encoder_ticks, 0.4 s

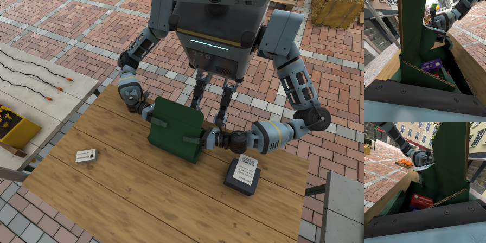R joints 59 42 -50 103 -42 46 -119, 457 -52 145, -1 100 0, 82 1 57, 110. L joints 73 49 -65 108 -54 30 -105, 486 57 133, 16 -96 -23, -81 0 -58, 70. Torso joints 417. Base. Camera 768 209 828, -41 -26 -87, -45 89 -6
2725,2529,1481,3216,1571,2573,691,110,2878,2605,1310,3272,1439,2393,857,70,417,0,0,2048

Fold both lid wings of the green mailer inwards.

2772,2579,1470,3265,1555,2545,781,110,2876,2606,1309,3274,1439,2392,856,65,416,0,0,2048
